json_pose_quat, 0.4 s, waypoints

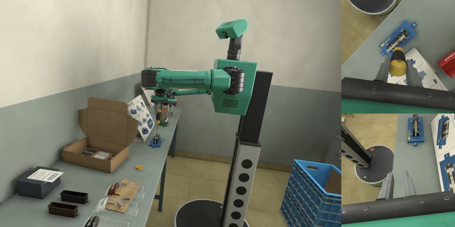R 443 -407 162, -15 73 -67, 98 20 -1, 19. L 486 -89 230, -1 1 -100, 79 62 0, 31. Base. Camera 243 1293 623, 11 -96 -27, -99 -14 9
{"right": {"position": [0.443, -0.407, 0.162], "rotation": [0.318, -0.578, -0.707, -0.256], "gripper": 0.019}, "left": {"position": [0.486, -0.089, 0.230], "rotation": [0.005, -0.437, -0.900, -0.001], "gripper": 0.031}, "base": [0.000, 0.000, 0.000]}

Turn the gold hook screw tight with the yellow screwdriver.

{"right": {"rotation": [0.317, -0.578, -0.707, -0.256]}, "left": {"position": [0.487, -0.087, 0.235], "rotation": [0.006, -0.303, -0.953, 0.005], "gripper": 0.021}, "base": [0.000, 0.000, -0.001]}
